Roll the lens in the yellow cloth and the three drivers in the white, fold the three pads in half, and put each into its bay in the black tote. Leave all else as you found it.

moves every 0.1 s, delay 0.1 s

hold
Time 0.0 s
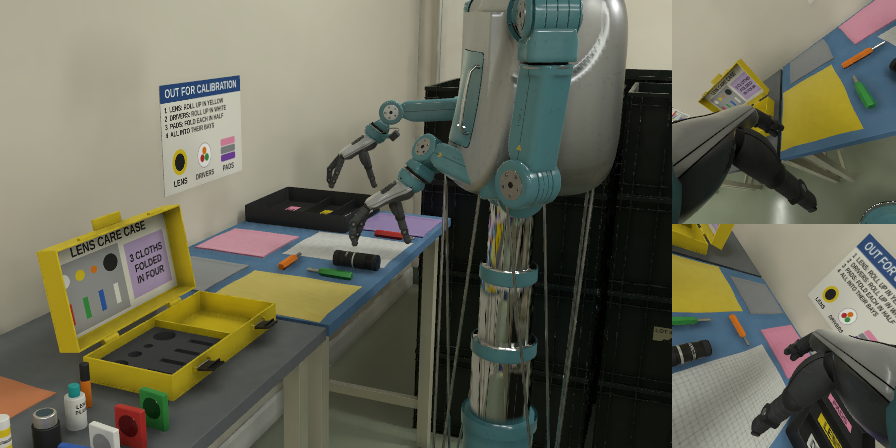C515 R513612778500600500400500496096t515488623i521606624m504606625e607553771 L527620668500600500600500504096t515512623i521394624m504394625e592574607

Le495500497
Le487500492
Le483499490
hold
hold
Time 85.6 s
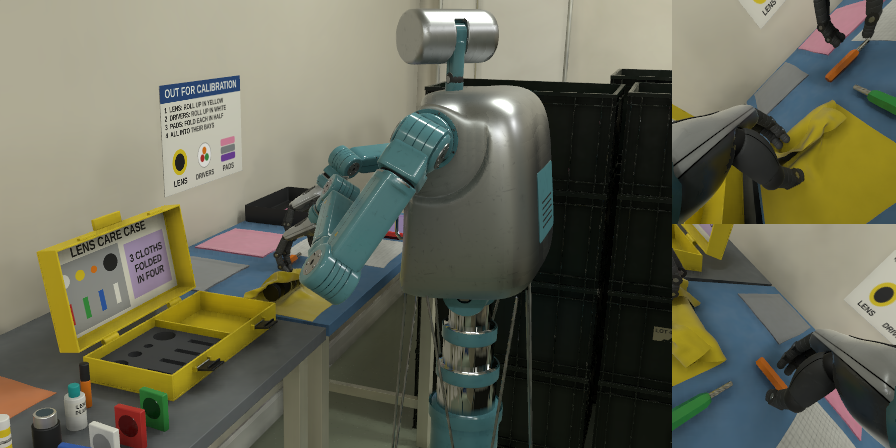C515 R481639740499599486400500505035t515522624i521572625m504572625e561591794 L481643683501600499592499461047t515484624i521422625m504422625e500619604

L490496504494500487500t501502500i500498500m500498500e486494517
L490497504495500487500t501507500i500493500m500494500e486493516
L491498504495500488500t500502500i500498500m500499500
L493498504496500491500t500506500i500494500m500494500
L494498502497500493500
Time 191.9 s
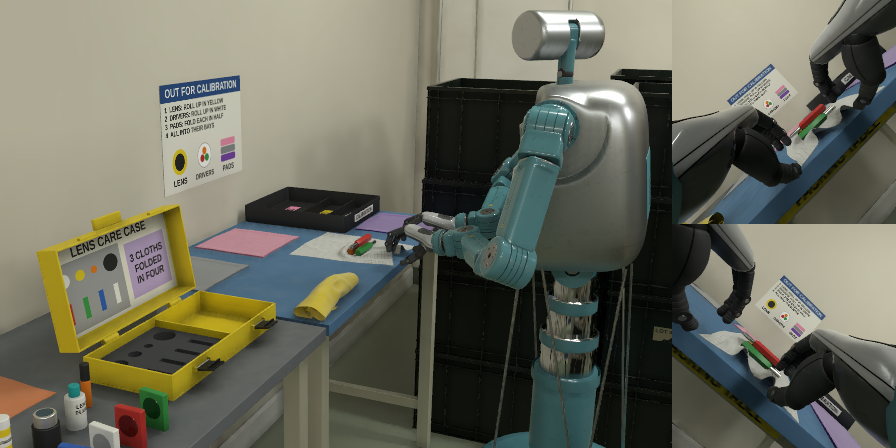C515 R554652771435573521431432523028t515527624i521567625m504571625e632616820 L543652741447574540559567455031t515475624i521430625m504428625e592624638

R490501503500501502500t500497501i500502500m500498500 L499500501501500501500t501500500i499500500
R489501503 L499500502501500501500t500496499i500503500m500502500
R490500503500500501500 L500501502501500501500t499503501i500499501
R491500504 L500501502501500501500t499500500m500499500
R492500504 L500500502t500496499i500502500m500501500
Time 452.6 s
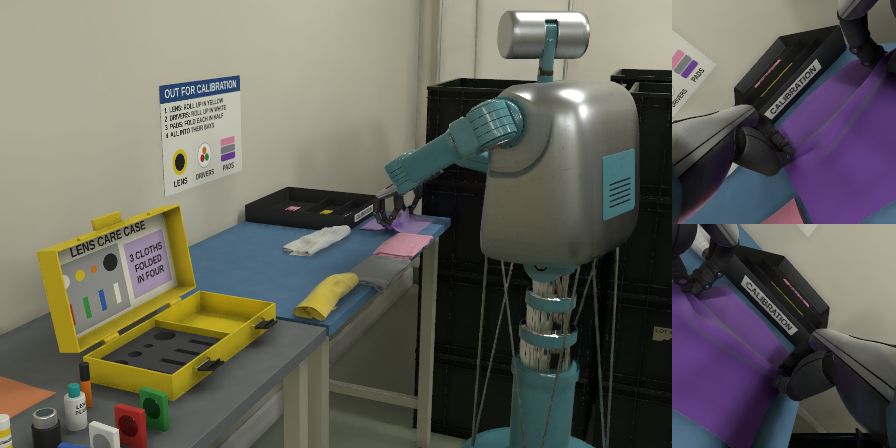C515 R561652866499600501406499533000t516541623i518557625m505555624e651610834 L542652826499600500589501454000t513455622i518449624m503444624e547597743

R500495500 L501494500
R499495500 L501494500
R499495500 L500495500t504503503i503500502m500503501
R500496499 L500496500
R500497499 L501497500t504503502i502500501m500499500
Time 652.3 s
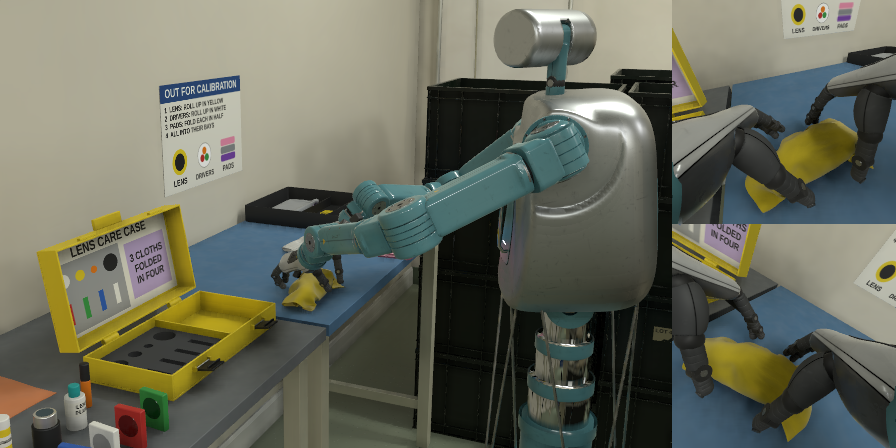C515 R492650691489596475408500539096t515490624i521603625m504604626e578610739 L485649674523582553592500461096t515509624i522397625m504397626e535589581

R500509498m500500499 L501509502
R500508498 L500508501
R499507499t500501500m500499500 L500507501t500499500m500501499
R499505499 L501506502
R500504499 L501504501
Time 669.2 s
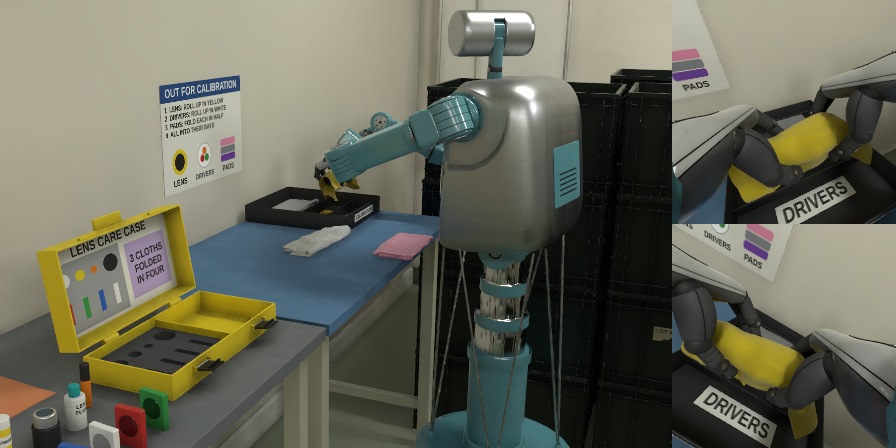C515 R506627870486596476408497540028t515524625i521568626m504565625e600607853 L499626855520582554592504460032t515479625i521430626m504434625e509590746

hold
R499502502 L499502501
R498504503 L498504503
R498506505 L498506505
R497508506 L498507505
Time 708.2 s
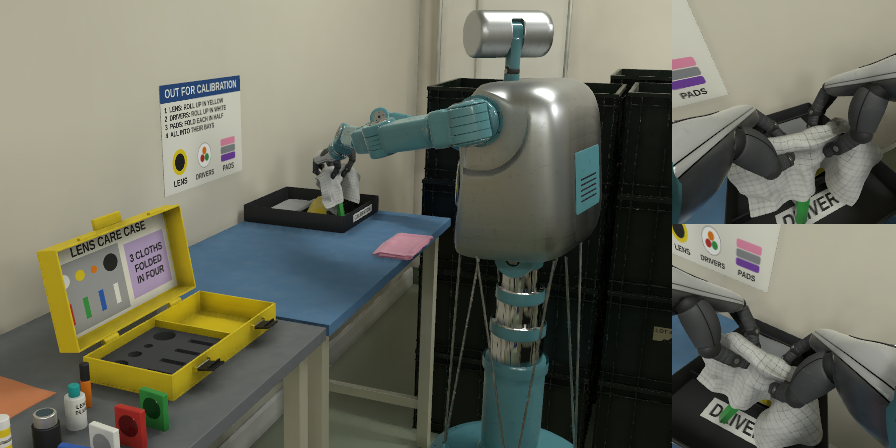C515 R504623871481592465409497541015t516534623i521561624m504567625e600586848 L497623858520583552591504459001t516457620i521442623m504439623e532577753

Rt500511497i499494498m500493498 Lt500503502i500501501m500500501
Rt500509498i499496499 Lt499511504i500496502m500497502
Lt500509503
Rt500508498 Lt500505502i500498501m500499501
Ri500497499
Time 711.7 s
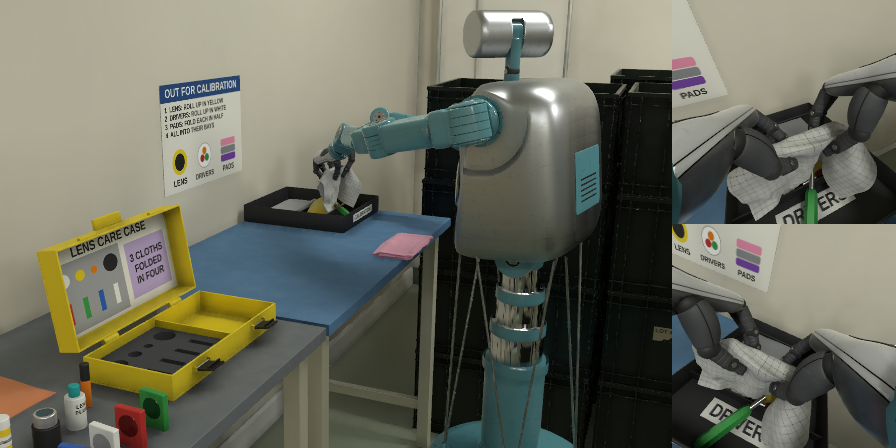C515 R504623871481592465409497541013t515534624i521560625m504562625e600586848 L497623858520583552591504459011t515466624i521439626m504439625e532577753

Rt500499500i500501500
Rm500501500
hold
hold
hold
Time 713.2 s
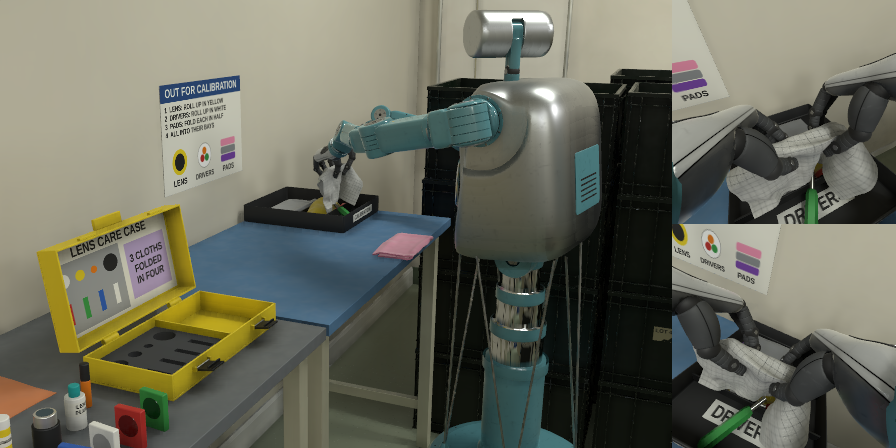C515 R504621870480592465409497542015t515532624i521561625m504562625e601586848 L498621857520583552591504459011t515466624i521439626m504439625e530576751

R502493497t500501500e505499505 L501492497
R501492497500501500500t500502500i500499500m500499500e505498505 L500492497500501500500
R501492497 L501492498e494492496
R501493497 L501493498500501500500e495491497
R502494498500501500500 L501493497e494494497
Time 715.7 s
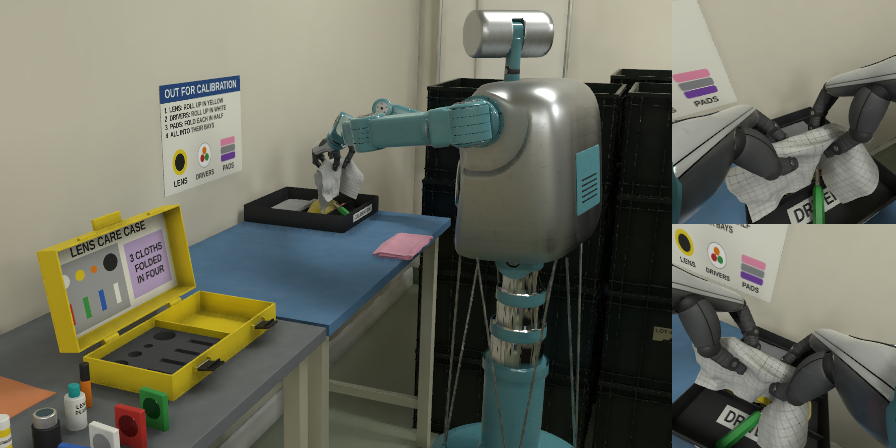C515 R504615864480592465410497543015t515532624i521562625m504562625e603586848 L497614851521583551590503457011t515466624i521440626m504439625e523572744

B496508502
B496508503
B496508504
B496509504
B496509503
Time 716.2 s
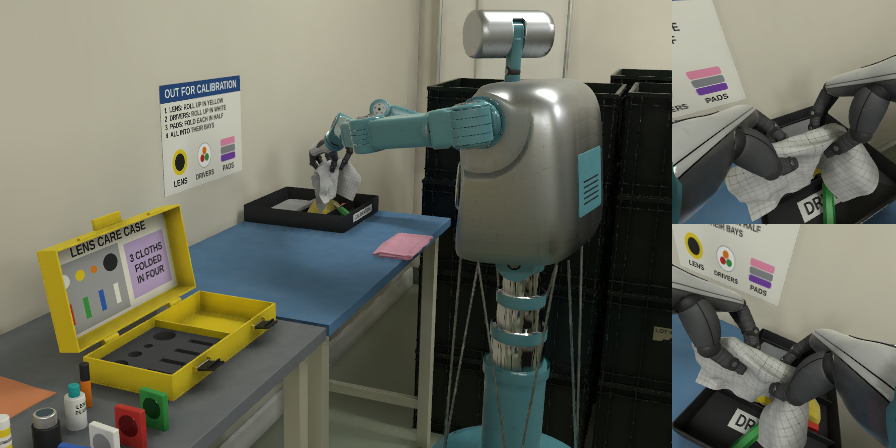C515 R502615858480592465409497542015t515532624i521562625m504562625e601586843 L495614844521583552591503458011t515466624i521440626m504439625e522572738

B495509503
B495509504
B496509504
B496509503
B496509503
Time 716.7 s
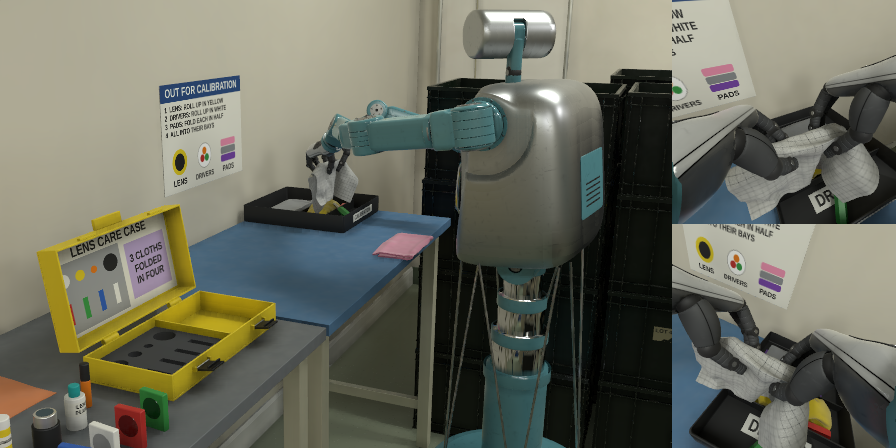C515 R499614850481592465409497541015t515532624i521562625m504562625e598586837 L493614837520583552591503459011t515466624i521440626m504439625e522572731

B496509504
B496508504
B496508503
B496507502
B497506502
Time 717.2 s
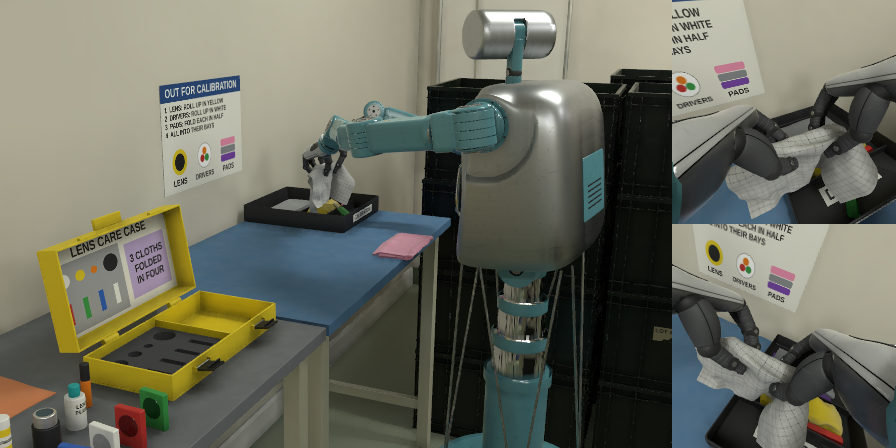C515 R497615844481592465408497539015t515532624i521562625m504562625e596586832 L490614830520583552592503460011t515466624i521440626m504439625e521572724

B497506502
B498505502
B498504502
B498503502
R500500500 B499502501
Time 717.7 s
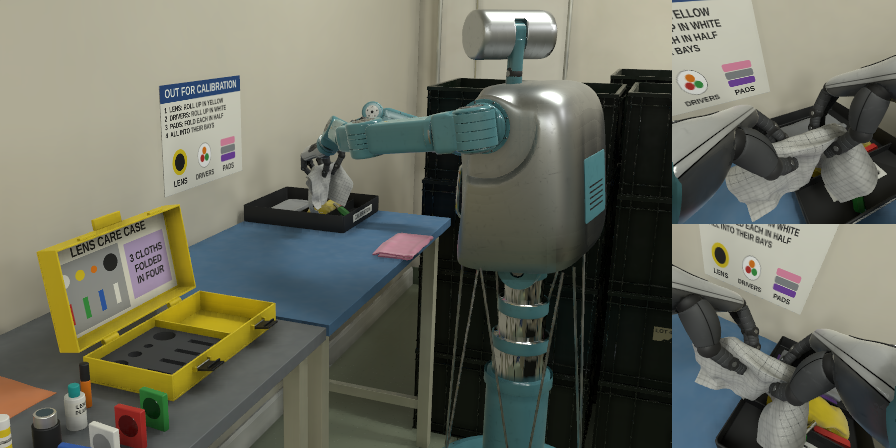C515 R496615839482592465408497539015t515532624i521562625m504562625e595586828 L489614826519583552592503461011t515466624i521440626m504439625e520572720

hold
hold
B499501500
B499502501
B499503501
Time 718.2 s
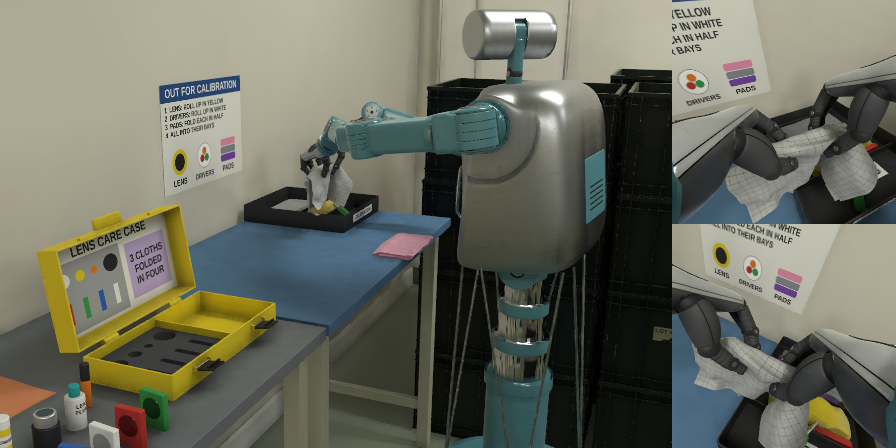C515 R495615839482592465408497539015t515532624i521562625m504562625e595586827 L489614825519583552592503461011t515466624i521440626m504439625e520572719

B498504501
B498504502
B498505502
B497506502
B496507503
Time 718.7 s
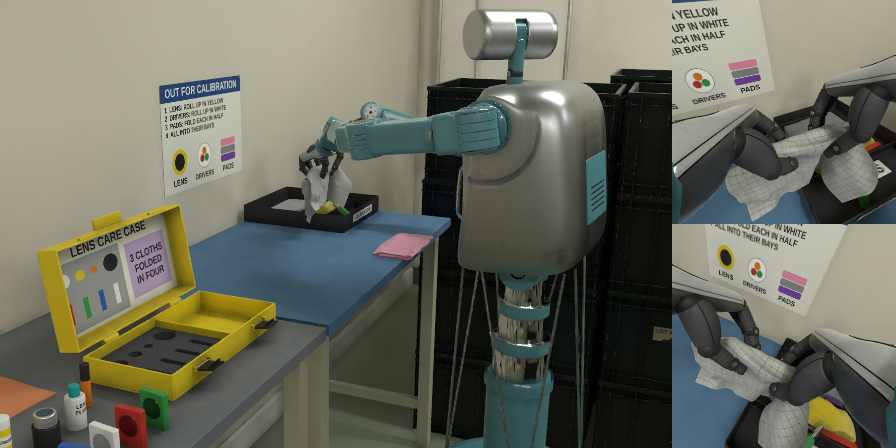C515 R494615835482592464408497538015t515532624i521562625m504562625e594586825 L488614822519583552592503462011t515466624i521440626m504439625e520572716

B496507503
B496508503
B496509503
B496509503
B496509504
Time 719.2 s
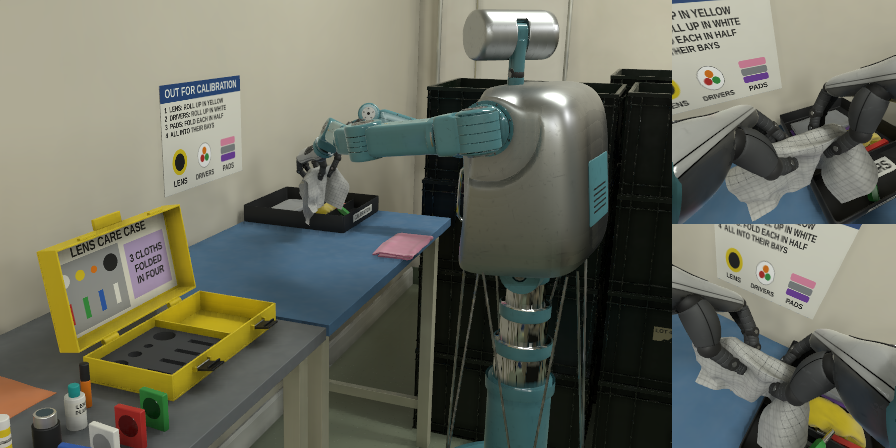C515 R492615829482592464407497537015t515532624i521562625m504562625e592586820 L486614815518583553593503463011t515466624i521440626m504439625e520572710

B496509504
B496509503
B495509503
B495509504
B496509504
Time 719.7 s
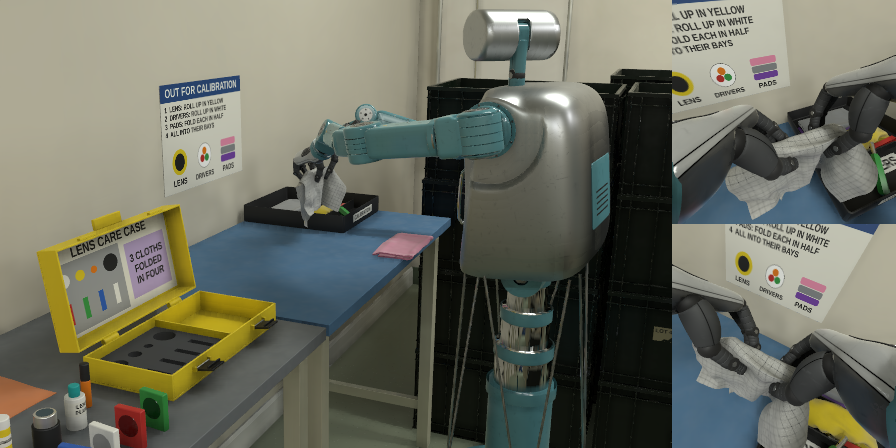C515 R490615821483592464407497536015t515532624i521562625m504562625e590586814 L484614807517583553593503464011t515466624i521440626m504439625e519572703

B496509503
B496508503
B496507503
B497507503
B497507503
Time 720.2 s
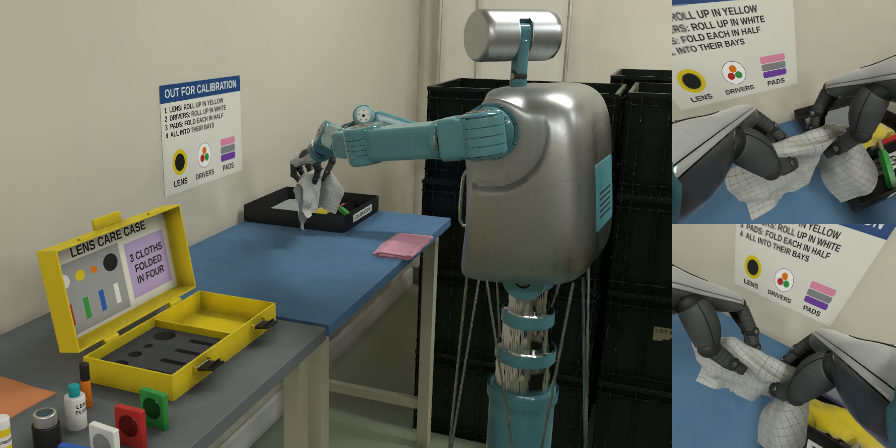C515 R488614814483592464406497534015t515532624i521562625m504562625e588586808 L483614800517583553594503465011t515466624i521440626m504439625e519572697

B497506502
B498505502
B498504502
B498503501
B499502501
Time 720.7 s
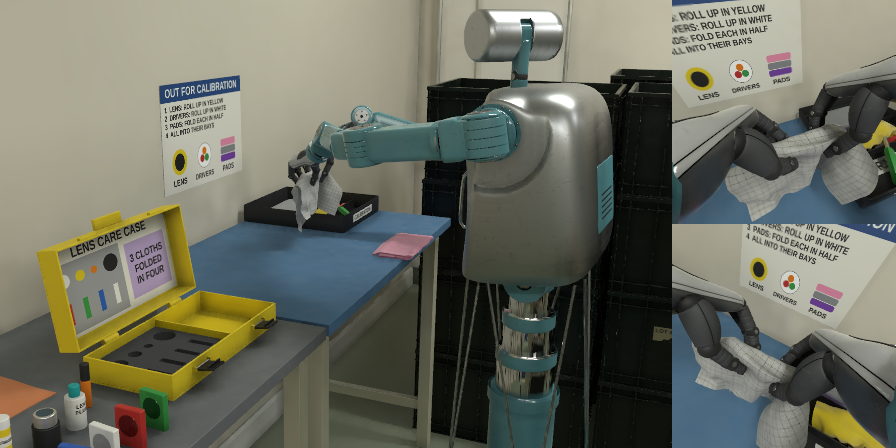C515 R487615810484592464406497534015t515532624i521562625m504562625e587586804 L482614796516583553594503466011t515466624i521440626m504439625e518572692

hold
hold
B499501500
B499502500
B499503501
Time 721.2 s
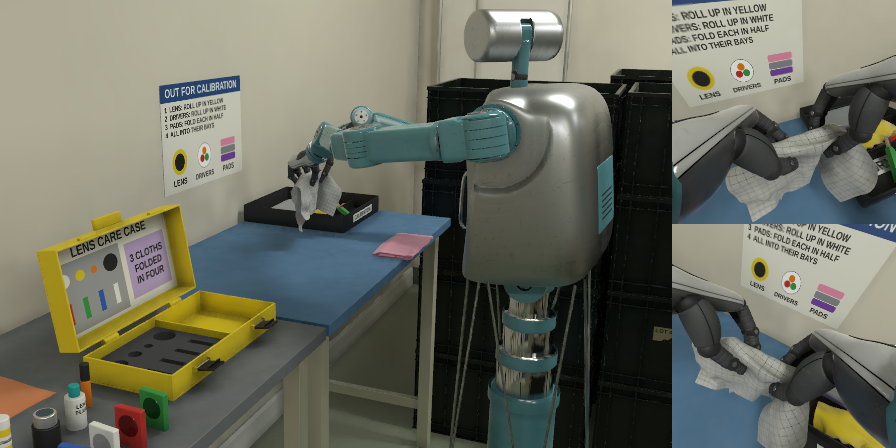C515 R487615809484592464406497534015t515532624i521562625m504562625e587586803 L482614795516583553594503466011t515466624i521440626m504439625e518572691

B498504502
B498504502
B498505502
B497506502
B496507502
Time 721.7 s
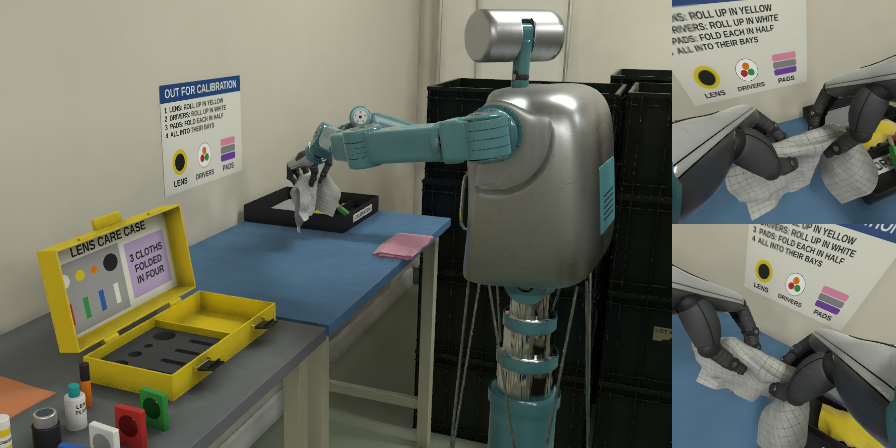C515 R486615806484592463406497533015t515532624i521562625m504562625e586586801 L481614792516583553594503467011t515466624i521440626m504439625e518572688

B496507503
B496508503
B496509503
B496509503
B496509504
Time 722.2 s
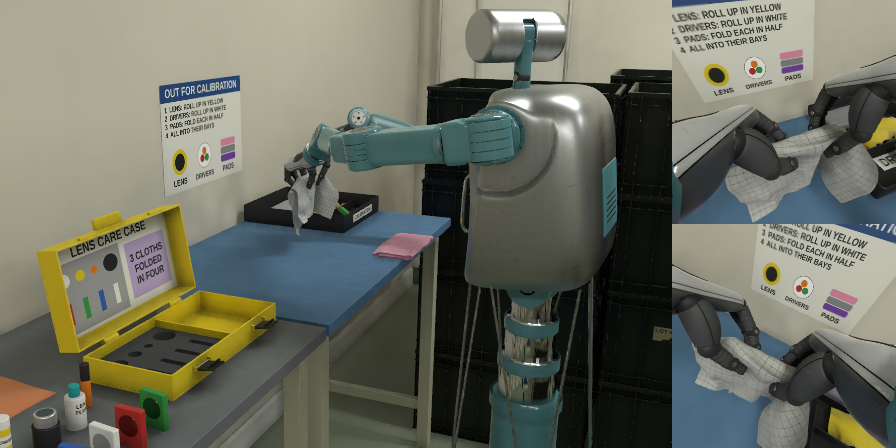C515 R485615799484592463405497532015t515532624i521562625m504562625e585586796 L479614785515583554595503468011t515466624i521440626m504439625e518572682

B496509504
B496509504
B495509504
B495509503
B496509503
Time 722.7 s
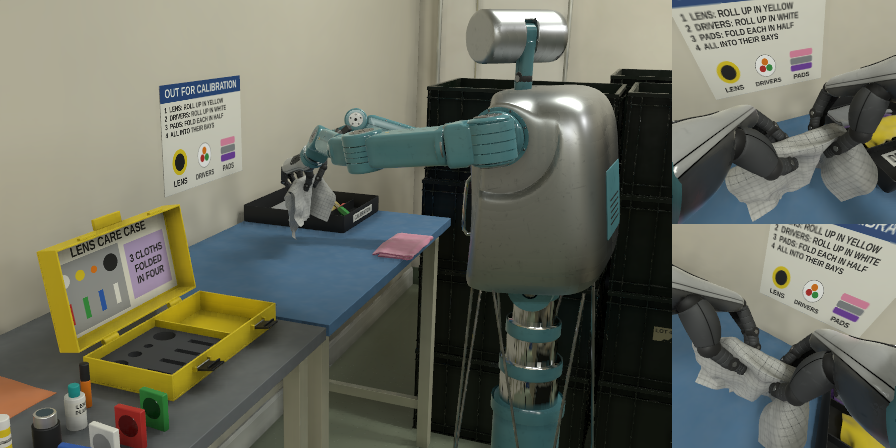C515 R483615791485592463405497530015t515532624i521562625m504562625e583586789 L478614777514583554595503470011t515466624i521440626m504439625e518572675

B496509503
B496508503
B496507503
B497507503
B497506503
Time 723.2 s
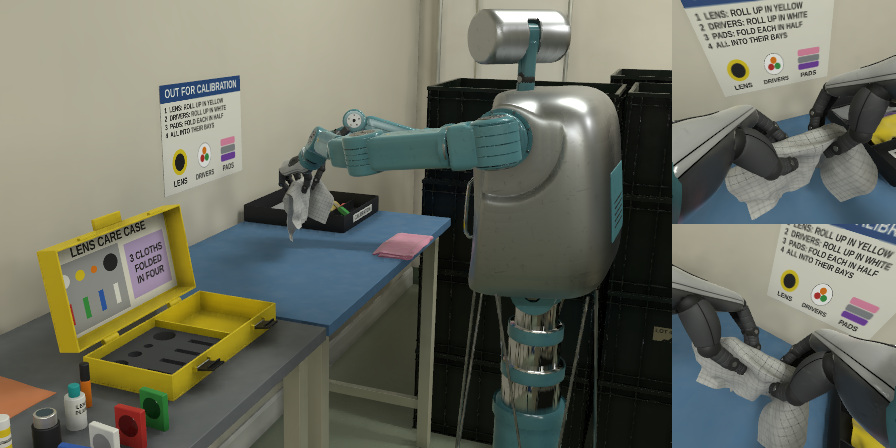C515 R481614785485592463404497529015t515532624i521562625m504562625e581586784 L477614771514583554596503471011t515466624i521440626m504439625e518572669

B497506502
B498505502
B498504502
B498503501
hold
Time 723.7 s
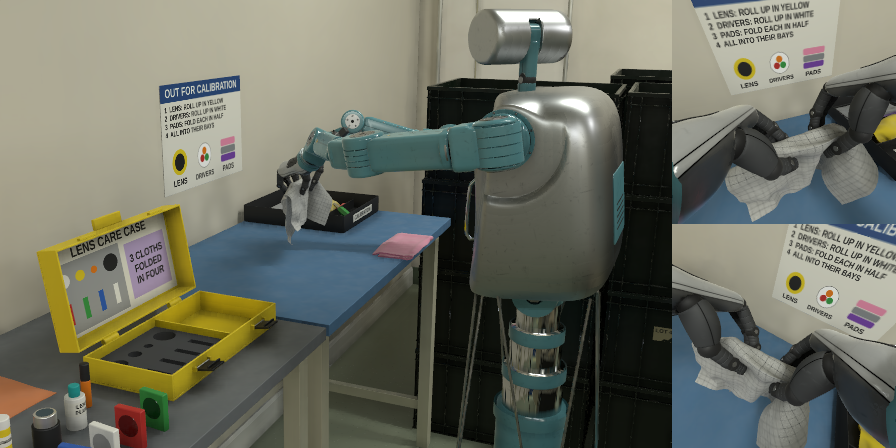C515 R480615781486592463404497528015t515532624i521562625m504562625e580586780 L476614766513583554596503471011t515466624i521440626m504439625e518572664

B500501500
hold
B499501501
B499502501
B498504501
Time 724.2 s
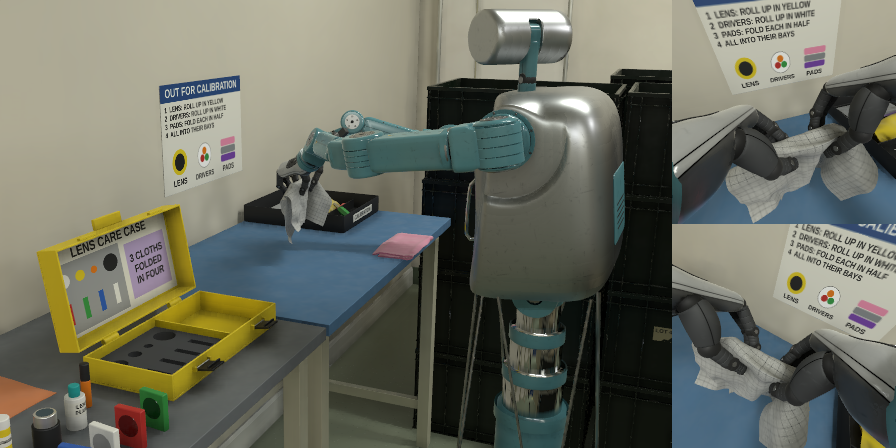C515 R480615780486592463404497528015t515532624i521562625m504562625e580586779 L476615765513583554596503472011t515466624i521440626m504439625e518572664

B498505502
B497506503
B497506503
B497507503
B496508503
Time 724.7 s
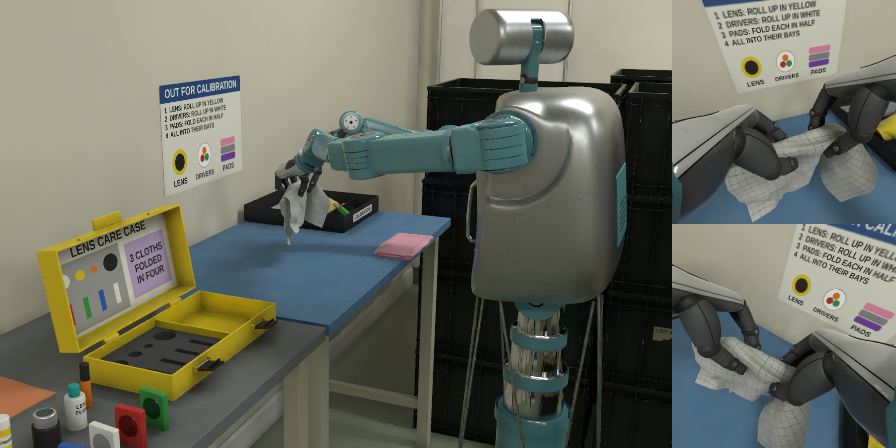C515 R479614775486592463404497527015t515532624i521562625m504562625e579586776 L475614761513583554596503472011t515466624i521440626m504439625e518572660

B496509503
B496509503
B495509503
B495509504
B496509504
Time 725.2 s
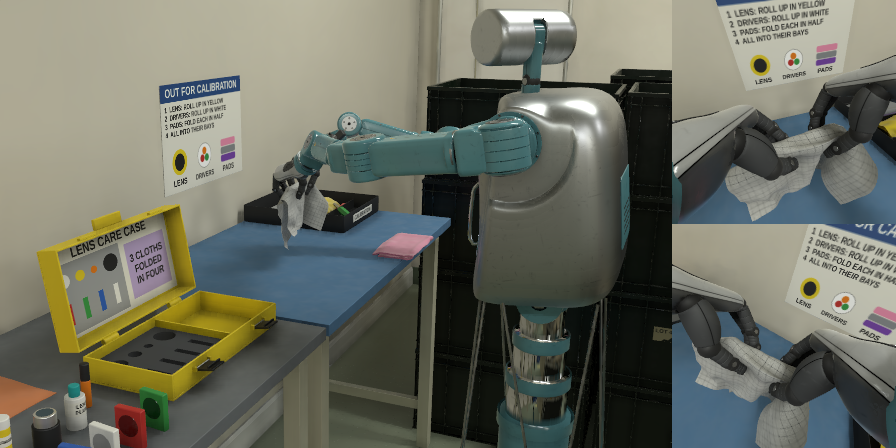C515 R478615768487592462404497526015t515532624i521562625m504562625e578586770 L474614753512583554596503474011t515466624i521440626m504439625e518572653

B496508503
B496508503
B496508503
B497507503
B498505502
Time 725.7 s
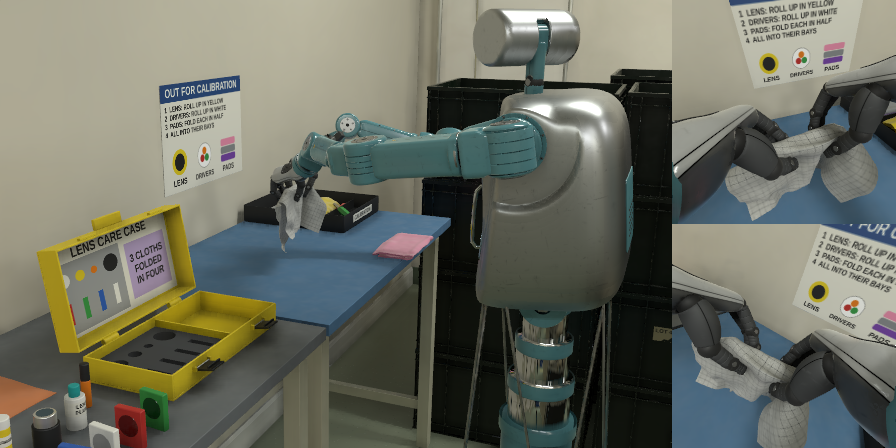C515 R477614761487592462403497525015t515532624i521562625m504562625e577586764 L473614746511583555597503475011t515466624i521440626m504439625e519572646

B498504502
B498504501
hold
B499501501
hold
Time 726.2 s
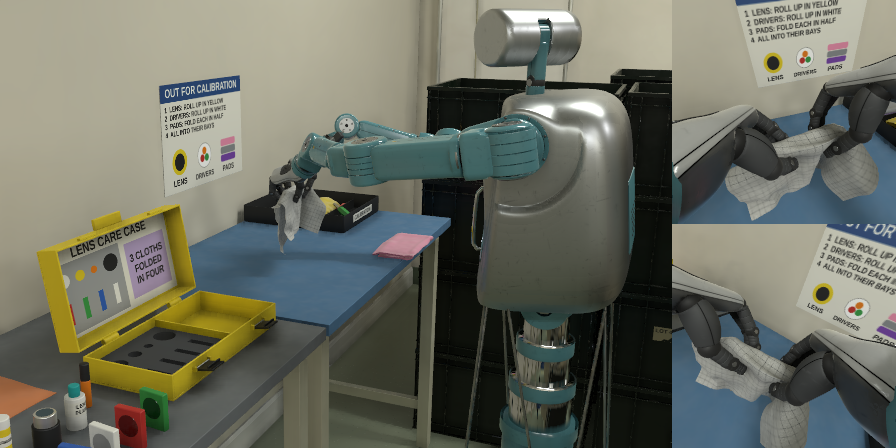C515 R476614758487592462403497525015t515532624i521562625m504562625e576586761 L472614743511583555597503475011t515466624i521440626m504439625e519572643

hold
hold
hold
hold
hold
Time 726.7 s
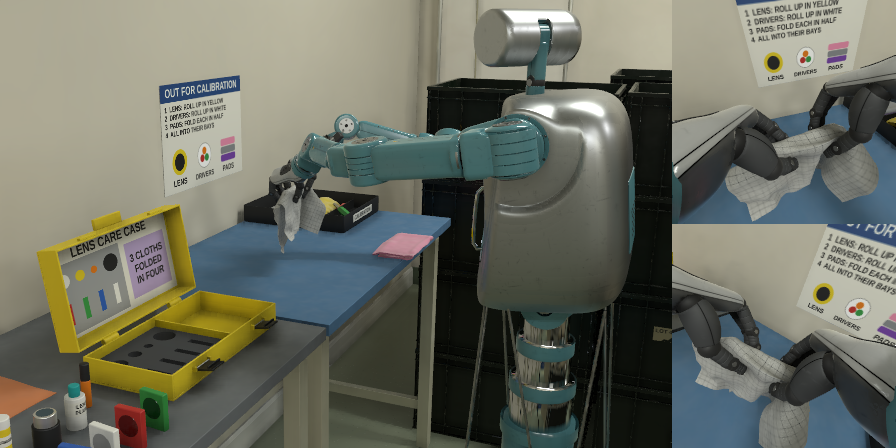C515 R476615758487592462403497524015t515532624i521562625m504562625e576586761 L472614743511583555597503476011t515466624i521440626m504439625e519572643

hold
hold
hold
hold
B499499500
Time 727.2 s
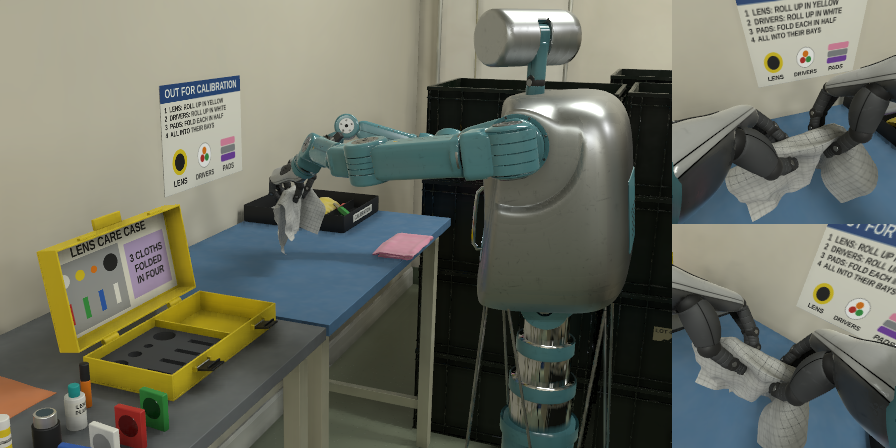C515 R476615758487592462403497524015t515532624i521562625m504562625e576586761 L472614743511583555597503476011t515466624i521440626m504439625e519572643

B498497500
B498496500
B497495500
B496494500
B495493500
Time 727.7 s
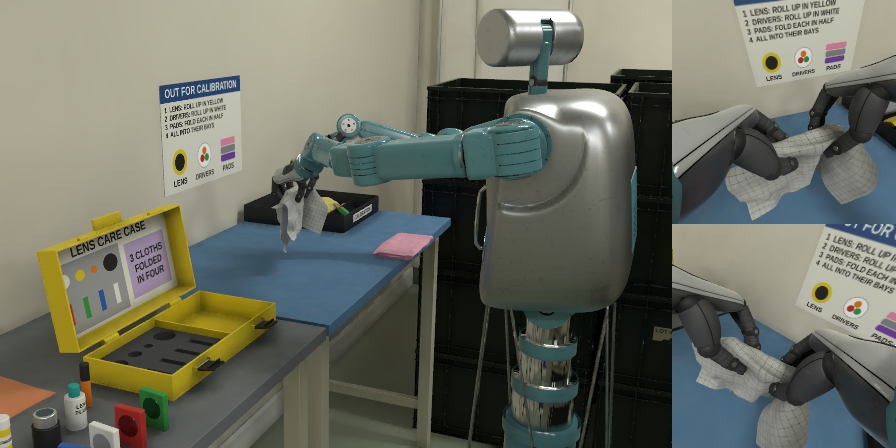C515 R478615759487592462403497524015t515532624i521562625m504562625e578586762 L474614745511583555597503476011t515466624i521440626m504439625e521572644

B495493500
B495492500
B495492500
B495492500
B494492500
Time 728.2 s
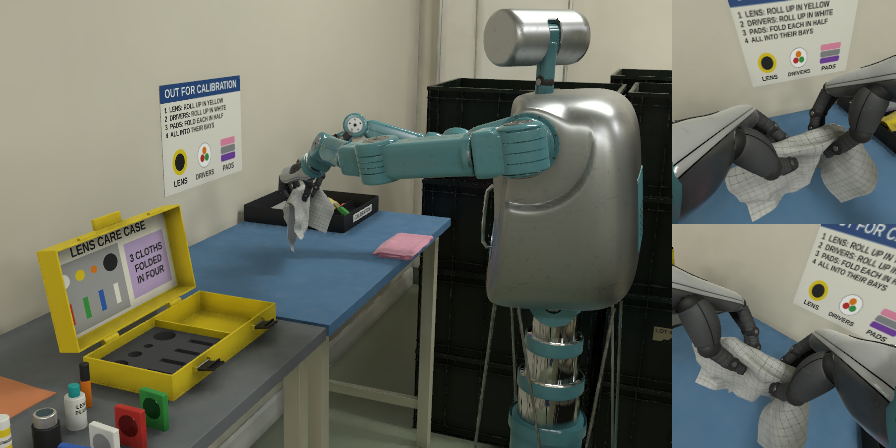C515 R483615762487592462403497524015t515532624i521562625m504562625e582586765 L479614747511583555597503476011t515466624i521440626m504439625e525572647

B494492500
B495493500
B496494500
B497494500
B497495500
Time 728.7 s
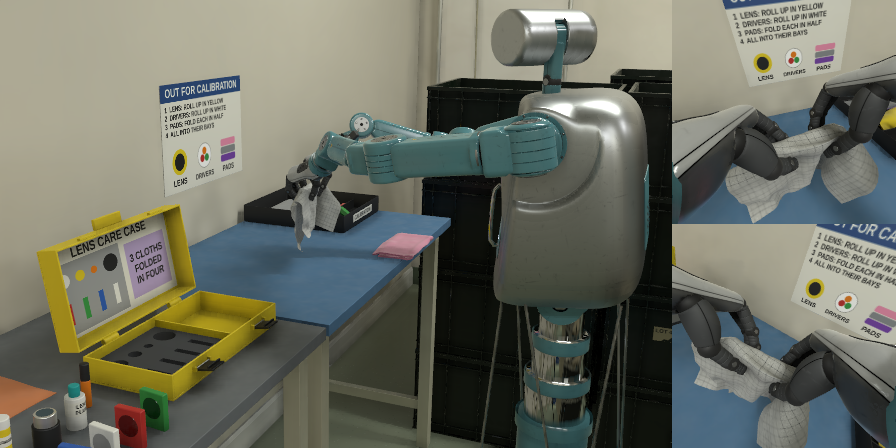C515 R487615764487592462403497524015t515532624i521562625m504562625e586586768 L483614750511583555597503476011t515466624i521440626m504439625e529572650

B498497500
B499498500
hold
hold
B499498500
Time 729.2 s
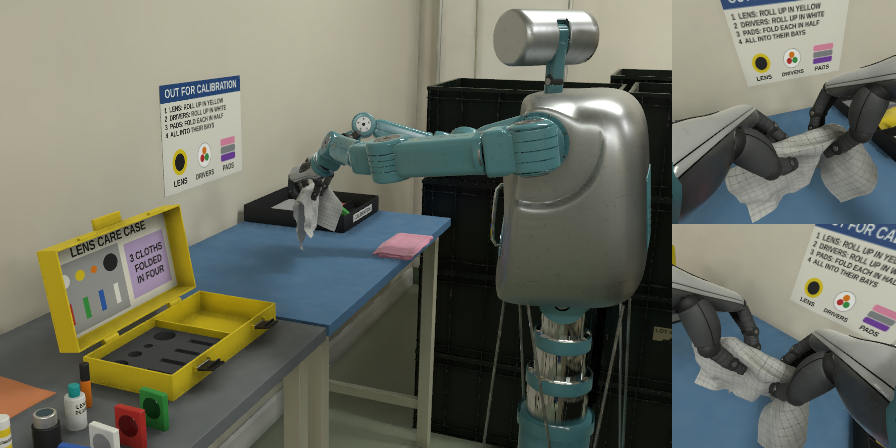C515 R488615765487592462403497524015t515532624i521562625m504562625e588586769 L484614751511583555597503476011t515466624i521440626m504439625e531572651

B497497500
B496496500
B496494500
B496493500
B496493500
